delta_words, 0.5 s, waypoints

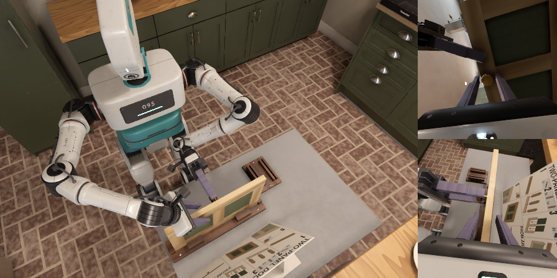R -42 910 302, 48 84 27, 49 0 -87, 50. L 1 912 359, 49 0 -87, 10 99 5, 48. Base. Camera 1171, -2 83 56, 100 2 0

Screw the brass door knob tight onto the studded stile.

R left 21 up 73 near 13 L left 23 up 35 away 40 tipaway 0 B500500500
